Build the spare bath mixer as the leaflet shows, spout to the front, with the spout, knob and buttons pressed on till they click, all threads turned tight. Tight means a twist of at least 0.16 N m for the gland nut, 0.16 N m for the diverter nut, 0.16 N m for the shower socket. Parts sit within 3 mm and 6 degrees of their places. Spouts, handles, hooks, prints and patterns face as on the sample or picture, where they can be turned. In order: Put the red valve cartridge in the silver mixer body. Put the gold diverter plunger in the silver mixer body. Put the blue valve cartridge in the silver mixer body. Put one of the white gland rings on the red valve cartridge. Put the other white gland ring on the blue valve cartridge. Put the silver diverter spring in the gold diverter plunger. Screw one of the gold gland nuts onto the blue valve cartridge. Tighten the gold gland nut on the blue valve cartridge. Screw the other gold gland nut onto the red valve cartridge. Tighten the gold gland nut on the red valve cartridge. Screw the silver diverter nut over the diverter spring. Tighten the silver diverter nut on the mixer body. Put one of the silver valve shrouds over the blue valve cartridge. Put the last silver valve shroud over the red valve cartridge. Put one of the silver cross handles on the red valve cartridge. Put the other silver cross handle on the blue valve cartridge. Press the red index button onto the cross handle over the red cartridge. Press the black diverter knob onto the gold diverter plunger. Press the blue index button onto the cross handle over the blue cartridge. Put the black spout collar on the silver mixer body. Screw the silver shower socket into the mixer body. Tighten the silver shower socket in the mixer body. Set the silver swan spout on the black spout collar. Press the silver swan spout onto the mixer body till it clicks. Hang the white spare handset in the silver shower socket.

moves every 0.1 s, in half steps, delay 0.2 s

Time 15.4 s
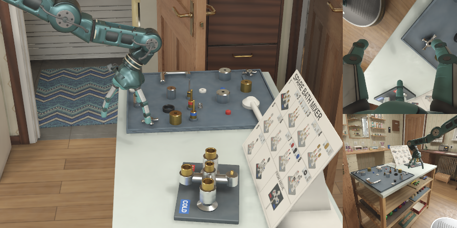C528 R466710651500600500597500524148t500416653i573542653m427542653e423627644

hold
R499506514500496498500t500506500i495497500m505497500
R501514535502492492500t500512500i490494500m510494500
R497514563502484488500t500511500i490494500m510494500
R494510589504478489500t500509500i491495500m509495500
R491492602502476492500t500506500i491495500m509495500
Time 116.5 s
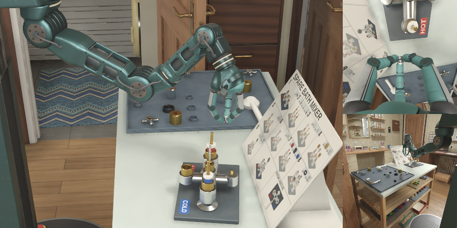C528 R539692607500600499427501568011t500487652i513508652m488507652e478678635

R459486403500522500500
R461490415500522502500
R469494436500520502500
R479500460500516500500
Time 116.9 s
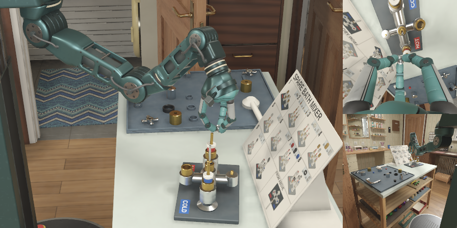C528 R530688583500600499441501581011t500487652i513508652m488507652e475673620

R490510482500510500500
R498514496500504500500
R500510500500502500500
R500504500
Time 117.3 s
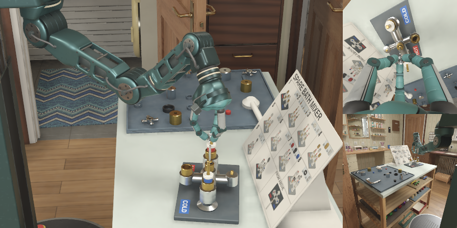C528 R526688575500600500449500586011t500487652i513508652m488507652e473672617

R500502500
hold
hold
hold
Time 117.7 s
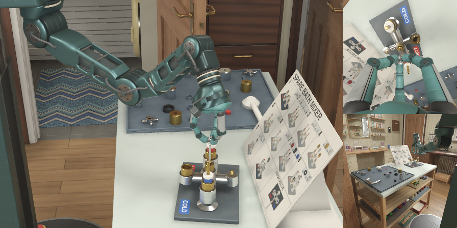C528 R526690575500600500450500586011t500487652i513508652m488507652e473673617

R502506500
R502514500
R502518502
R500516502
R500508500
hold
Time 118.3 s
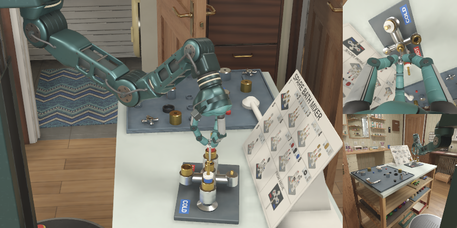C528 R526693575500600500450500586011t500487652i513508652m488507652e472675618

hold
hold
R500516500
R500532500m506498497
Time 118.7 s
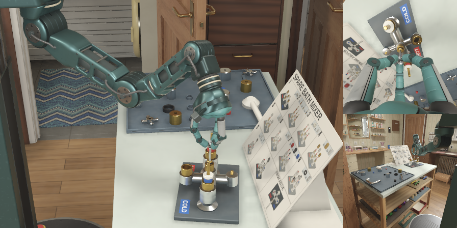C528 R526693575500600500450500586011t500487652i513508652m488507652e472675618

R500542500m506498497
R500540500m506498497
R500532502m506498497
R500522502i493496496m506498497
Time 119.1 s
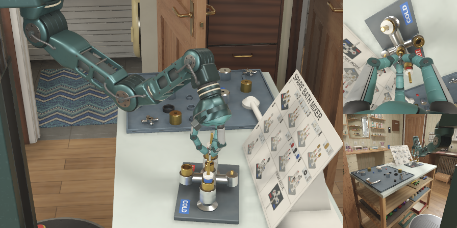C528 R526701575500600500450500586011t500487652i513508652m488507652e470680619

R500510500m506498497
R500506500m506498497
Ri494496497m506498497
Ri494496497m506498497
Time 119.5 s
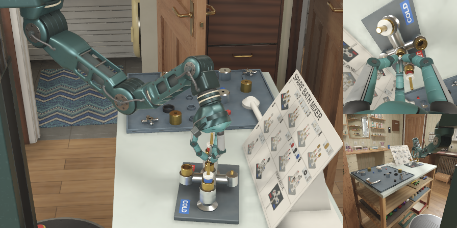C528 R526704575500600500450500586011t500487652i513507652m488507652e470681620

Ri494496497m506498497
Ri494496497m506498497
Rt500503499i495497498m505498498
Rt500501499i498499499m502499499
R500500500500502500500t500499500i501500500m499500500
Rt500499500i501501500m499501500
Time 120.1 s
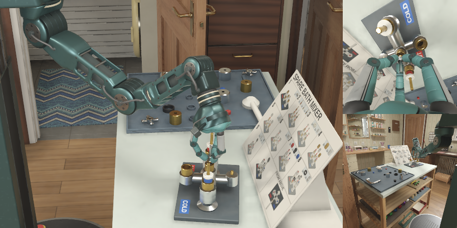C528 R526704575500600500450500586011t500487652i513508652m488507652e470681620

R500496500500498500500t500498500i502501500m498501500
R500480500t500497500i502501500m498501500
R500460504500496498500t500493500i505503500m495503500
R508446522502488496500t500488500i509505500m490506500
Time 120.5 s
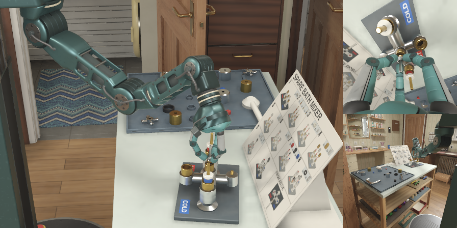C528 R526702575500600500449500586016t500485652i515509652m486508652e470681619

R515442542502482494500t500485500i514508500m486508500
R523454570500478492500t500486500i512507500m488507500
R525470592500476492500
R524486604500478494500
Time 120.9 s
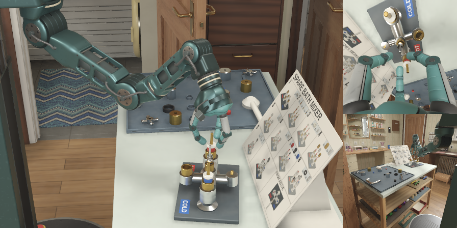C528 R529692581503600501442501581041t500471652i525515652m475514652e472677620

R522498606500480494500
R520506606500480494500
R518510606500480494500
R518512606500482494500
